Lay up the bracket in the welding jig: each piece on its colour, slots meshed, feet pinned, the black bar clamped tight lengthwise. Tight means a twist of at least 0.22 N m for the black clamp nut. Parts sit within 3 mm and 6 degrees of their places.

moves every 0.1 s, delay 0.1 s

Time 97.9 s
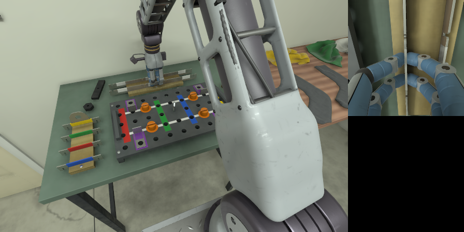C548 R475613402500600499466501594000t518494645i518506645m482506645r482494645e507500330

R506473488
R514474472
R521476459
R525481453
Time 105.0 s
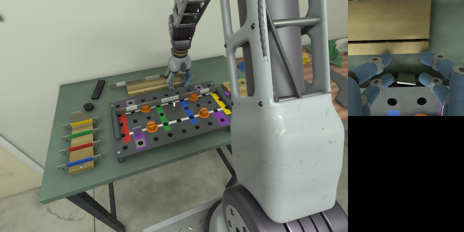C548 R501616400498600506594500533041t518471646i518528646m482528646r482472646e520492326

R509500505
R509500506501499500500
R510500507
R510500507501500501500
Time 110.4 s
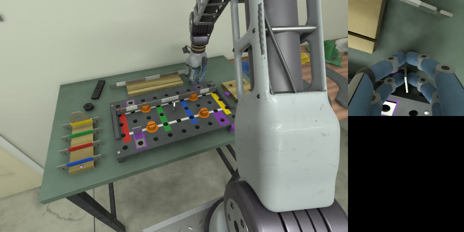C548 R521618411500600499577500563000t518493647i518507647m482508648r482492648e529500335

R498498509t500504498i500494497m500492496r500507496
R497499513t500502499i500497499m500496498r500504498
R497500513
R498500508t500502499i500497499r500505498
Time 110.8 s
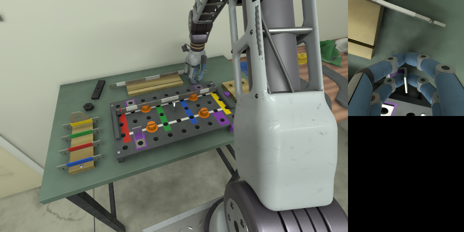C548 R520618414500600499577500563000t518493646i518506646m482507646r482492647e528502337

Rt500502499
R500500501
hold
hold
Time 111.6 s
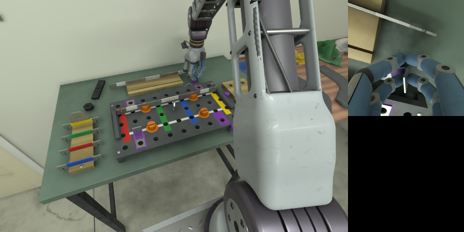C548 R520614417500600499577500563000t518493646i518506646m482508646r482492647e528501337

R503462485500492500500
R506461471500483500500
R509472455500474500500
R511488444500468500500
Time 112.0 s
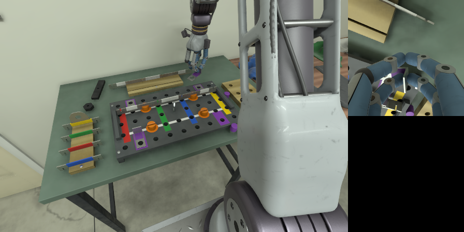C548 R521599410500600500569500572000t518493646i518506646m482508646r482492647e529492327

R512497438499465500500
R513499437499464500500
R513500438500464500500
R512501439500465500500
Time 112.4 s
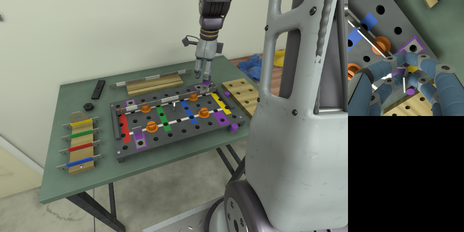C548 R526596385500600500526500597000t518493646i518506646m482508646r482492647e532479307

R511506442499467499500
R510511448499470499500
R507518464499479500500
R504520480499488500500
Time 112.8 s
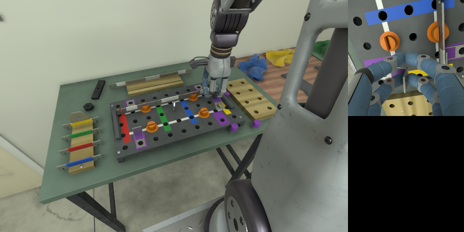C548 R531598360500600500477500597000t518493646i518506646m482508646r482492647e534472290

R502514492
hold
R500500500500500500500
R500500501
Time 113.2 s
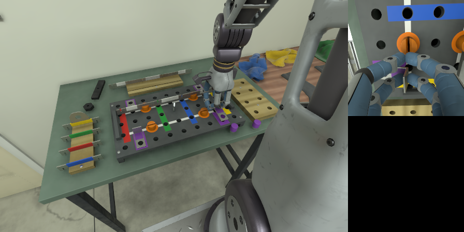C548 R532604355500600500467500594000t518493646i518506646m482508646r482492647e535472290

hold
hold
hold
R500503500
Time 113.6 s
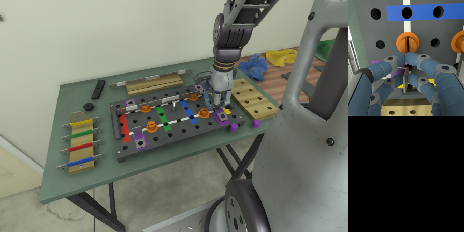C548 R532604355500600500467500594000t518493646i518506646m482508646r482492647e535473290

R500506500
R500508500
R500508500
R500508500
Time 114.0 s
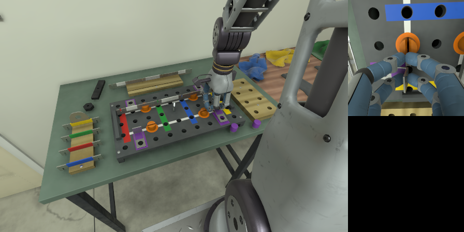C548 R532607355500600500467500594000t518493646i518506646m482508646r482492647e534473292

R500507500
R500508500t500506498i500493497m500491496r500510496
R500510500t500507497i500491496m500489495r500512494
R500510500
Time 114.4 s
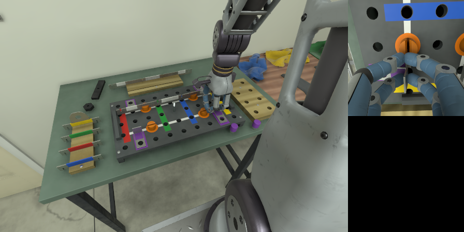C548 R532608355499600500467500594000t518493646i518504645m482507646r482493647e535474294

Ri500492497m500489495
Rr500511495
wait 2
R501509499500501498500
R502509499
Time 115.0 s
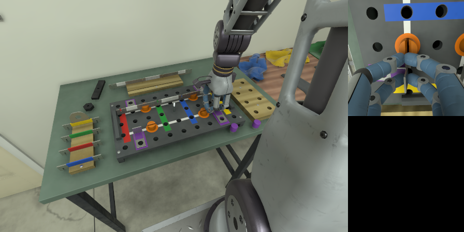C548 R532608355498600500467499594000t518493645i518504644m482507646r482493646e535474294

hold
hold
R501504499
R501499499
R501494499
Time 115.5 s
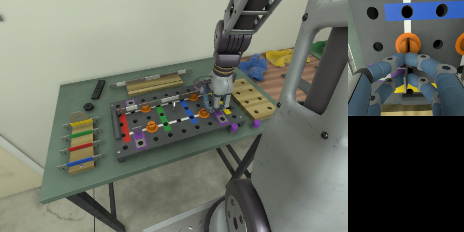C548 R532608355499600500467500595000t518494645i518505645m482507646r482493646e535473293

R501490500
R500492500
hold
Ri500491496
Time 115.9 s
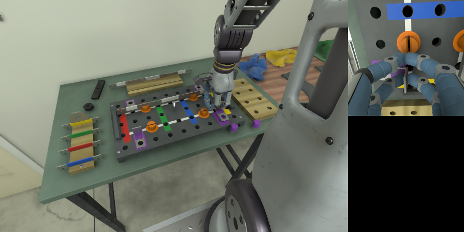C548 R532605355500600500468500595000t518494645i518505645m482507646r482493646e535473291

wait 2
R500502500
R500505500t500502499i500497499m500496498r500504498
R499507501i500498499
R499508501t500501499
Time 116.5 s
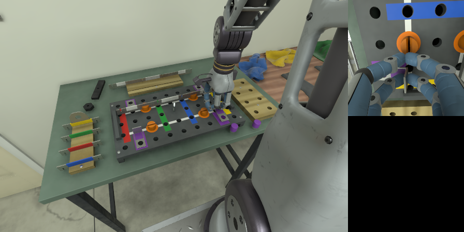C548 R532606355500600500468500595000t518493646i518505645m482507646r482493646e535473291

R499507500
R500506500t500503499i500496499m500494498r500507497
R500508500t500507498i500492497m500489496r500512495
R500510500i500491497m500489495
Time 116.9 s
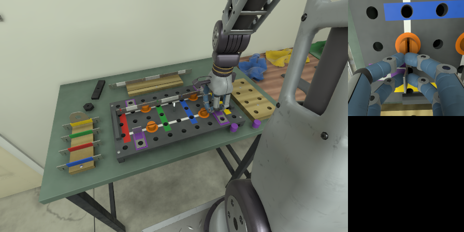C548 R532608355500600500468500595000t518492645i518505644m482508646r482492646e535474293

Ri500492497
hold
hold
R500510498
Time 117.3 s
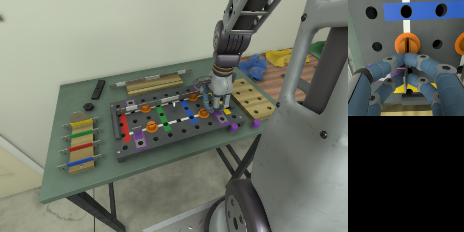C548 R532608355499600500467499595000t518493645i518504644m482507646r482493646e535474294

hold
hold
R500509498
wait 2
R500504498
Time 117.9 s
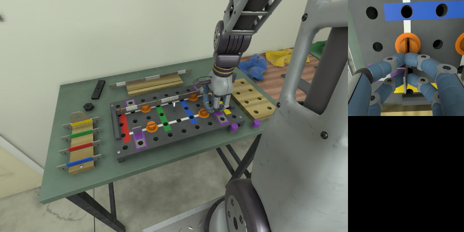C548 R532608355499600500468499595000t518493645i518505644m482507646r482493646e535474294

R500499498
R500494499
R500490500500499499500
R500492500
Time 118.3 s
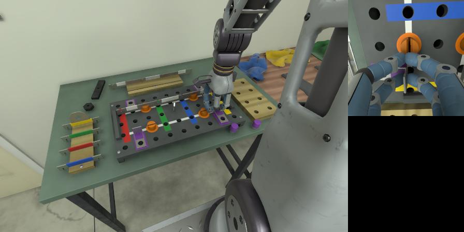C548 R532606355500600500468500595000t518494646i518505645m482507646r482492646e535473292

hold
hold
R500503501
R500506501
R500507501
